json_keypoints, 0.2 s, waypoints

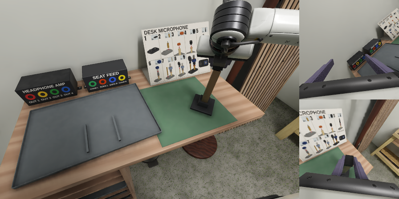R 522 -364 226, 50 -51 -70, -62 -77 12, 33. L 430 389 350, 95 -14 -28, -25 -88 -40, 128. Base. Head -13 46. Camera 148 -18 494, 68 -16 -72, -22 -97 0
{"right": {"points": [462.3, -302.6, 309.2, 539.0, -343.5, 222.3, 505.9, -384.8, 228.8]}, "left": {"points": [316.7, 406.1, 383.6, 411.8, 323.7, 320.1, 449.1, 454.2, 379.2]}, "base": [0.0, 0.0, 0.000], "head": [-0.226, 0.804]}

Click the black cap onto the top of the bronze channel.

{"right": {"points": [456.3, -301.4, 308.0, 522.9, -355.1, 223.4, 510.5, -370.6, 225.8]}, "left": {"points": [317.3, 405.2, 383.4, 412.5, 322.8, 319.9, 449.7, 453.3, 378.9]}, "head": [-0.225, 0.803]}
